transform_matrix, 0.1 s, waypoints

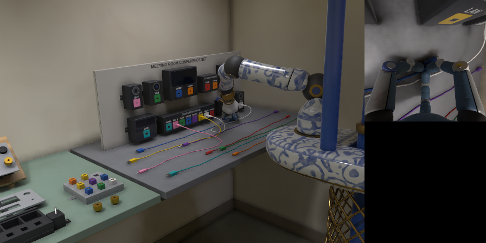R 660 -242 7, 25 -52 -81, -60 -75 29, 6, tips 0 -12 132, 10 6 130, -8 6 131. Base. Camera -556 1262 526, 71 -65 -26, -69 -73 -5
matrix: 0.761 -0.598 0.251 0.660 -0.414 -0.746 -0.522 -0.242 0.500 0.293 -0.815 0.007; gripper: 0.006; thumb: 0.000 -0.012 0.132; index: 0.010 0.006 0.130; middle: -0.008 0.006 0.131
base: 0.000 0.000 0.000

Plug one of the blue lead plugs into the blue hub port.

matrix: 0.766 -0.590 0.255 0.659 -0.404 -0.751 -0.522 -0.240 0.499 0.297 -0.814 0.011; gripper: 0.000; thumb: 0.000 -0.008 0.130; index: 0.005 0.003 0.129; middle: -0.005 0.004 0.130
